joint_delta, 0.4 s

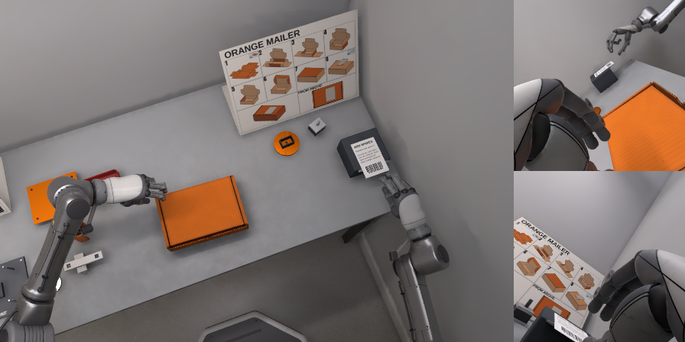R joints -26 33 12 97 -10 21 46, 457 -574 889, 82 1 -57, 57 1 82, 26, tips 15 31 133, 25 73 135, 7 73 135, -11 44 70. L joints 42 34 -32 94 95 -71 -50, 623 57 937, -2 -34 -94, 5 94 -34, 31, tips 15 -27 134, 25 -74 135, 7 -75 135, -11 -43 71. Torso joints 769. Base. Camera 237 -107 2099, 30 -10 -95, -33 -94 0

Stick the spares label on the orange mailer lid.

R519488493463502520482502t500497500i500499500m500499500r500500501 L500500500501500500500501t500500500i500500500m500500500r500500500 B500500500
